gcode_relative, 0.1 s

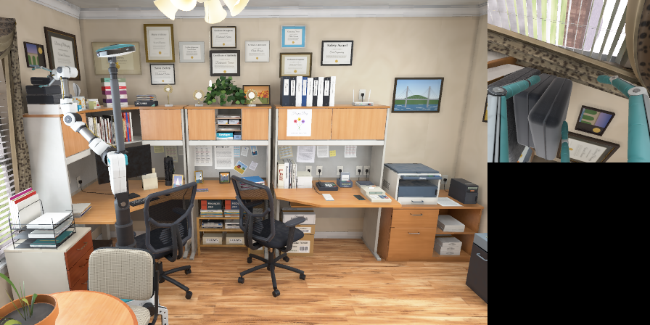R 402 -721 1210, 69 -71 -12, -16 -31 94, 133, tips 0 -74 200, 64 37 199, -66 27 200. Base. Camera 312 2292 1145, -48 -84 -24, -87 50 0

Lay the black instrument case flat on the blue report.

G91 G1 X-13.0 Y8.8 Z-0.1
M100 (middle) -1.5 -2.2 -0.4
